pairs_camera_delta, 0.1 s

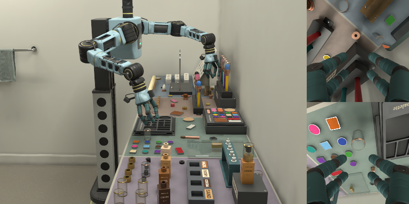R -10 74 1606, 34 93 15, 32 -27 91, 38, tips 19 -27 131, 19 27 131, -19 27 131, -19 -27 131. L 367 -164 2237, 17 97 17, 80 -24 56, 36, tips 19 26 131, 19 -26 131, -19 -26 131, -19 25 131. Base. Camera 1424, -2 -96 -27

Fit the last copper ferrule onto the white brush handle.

R: position x=+0 y=+0 z=+0 grip=-1 index index_x=+0 index_y=+0 index_z=+0 middle middle_x=+0 middle_y=+0 middle_z=+0 ring ring_x=+0 ring_y=+0 ring_z=+0 | L: position x=-1 y=+13 z=+5 grip=+1 index index_x=+0 index_y=+0 index_z=+0 middle middle_x=+0 middle_y=+0 middle_z=+0 ring ring_x=+0 ring_y=+0 ring_z=+0 | base forward=+0 left=+0 turn_left=+0.0
